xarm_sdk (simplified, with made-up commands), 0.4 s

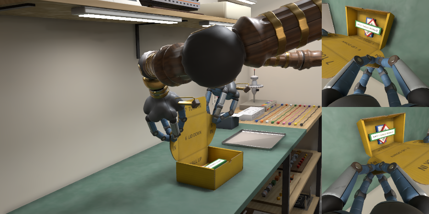R 751 -155 179, 12 49 -86, 83 44 36, 5, tips 0 -13 178, 12 -2 178, 0 12 178, -13 0 179. L 752 151 181, 12 -48 -87, -82 45 -36, 5, tips 0 12 178, 12 1 178, 0 -12 178, -13 0 178. Base. Camera 104 1088 472, 58 -79 -17, -81 -59 -3
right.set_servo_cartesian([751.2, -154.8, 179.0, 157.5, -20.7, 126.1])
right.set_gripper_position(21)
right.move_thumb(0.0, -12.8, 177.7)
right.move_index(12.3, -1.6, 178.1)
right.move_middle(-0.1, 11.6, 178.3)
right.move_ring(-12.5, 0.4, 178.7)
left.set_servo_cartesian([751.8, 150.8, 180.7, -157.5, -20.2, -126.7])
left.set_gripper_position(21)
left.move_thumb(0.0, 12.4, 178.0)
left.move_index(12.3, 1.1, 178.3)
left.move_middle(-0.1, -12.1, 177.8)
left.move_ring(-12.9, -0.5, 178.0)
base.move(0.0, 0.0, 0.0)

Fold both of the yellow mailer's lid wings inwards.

right.set_servo_cartesian([734.6, -149.3, 177.9, 156.8, -22.2, 109.8])
right.set_gripper_position(0)
right.move_thumb(0.0, -6.3, 174.0)
right.move_index(2.3, 1.7, 173.1)
right.move_middle(0.7, 1.1, 172.5)
right.move_ring(-1.4, -1.6, 172.6)
left.set_servo_cartesian([735.5, 144.8, 179.5, -156.7, -21.9, -110.1])
left.set_gripper_position(0)
left.move_thumb(0.0, 6.1, 174.6)
left.move_index(1.3, -1.6, 171.3)
left.move_middle(1.7, -2.5, 172.0)
left.move_ring(-2.6, 2.5, 171.9)
base.move(-0.1, 0.0, 0.0)
